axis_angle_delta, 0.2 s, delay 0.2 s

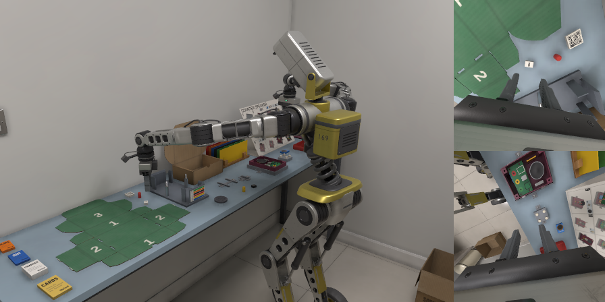R 381 -219 252, 0 0 -100, 100 1 0, 39. L 428 592 81, 0 -1 -100, 82 -57 0, 42. Base. Camera -900 1265 727, 73 -61 -32, -64 -77 0

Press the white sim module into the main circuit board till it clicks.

right position: 0.0 0.0 0.0
left position: 0.0 1.6 -4.4; rotation: 0.06 -0.03 1.00 6.5
base: 0.0 0.0 0.0
